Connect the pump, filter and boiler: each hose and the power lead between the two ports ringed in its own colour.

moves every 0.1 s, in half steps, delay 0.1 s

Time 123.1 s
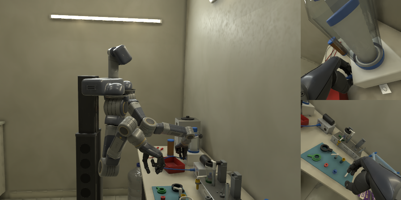C506 R506606517501600500599499514023t515528624i524566626m507566625r490540566l479540559e452615547 L561643669505600503532501405006t508462622i524443626m505439627r490457556l478459551e499577609

L543502490
L543502487
hold
L544500485
hold
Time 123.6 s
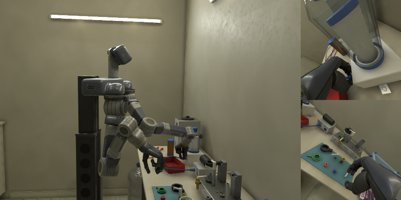C506 R506606517501600500599499514023t515528624i524566626m507566625r490540566l479540559e452615547 L562643669505600504533502406006t508462621i524442626m505438627r490457556l478459551e499577609

hold
hold
L544500483
L544500480
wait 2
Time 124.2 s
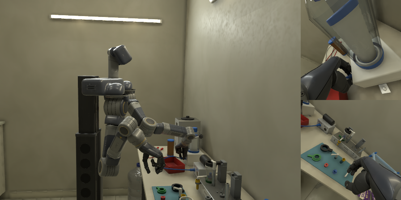C506 R506606517501600500599499514023t515528624i524566626m507566625r490540566l479540559e452615547 L562643669505600504533502406006t508461621i524441626m505438627r490457556l478459551e499577609

L530500486
L517500493
L508500499
L502500501e489496491
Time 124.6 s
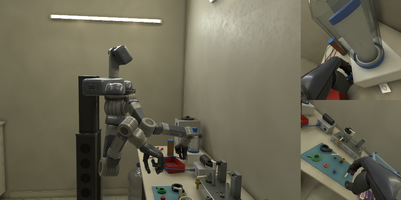C506 R506607517501600500599499513023t515528624i524566626m507566625r490540566l479540559e452615547 L561643669506600503532501405006t510461621i525441626m505439627r490457556l478459551e497578608

L504500501t511459475i492532485m499532482
L506500500
L506500500
Lt511456473i490533484m498531481
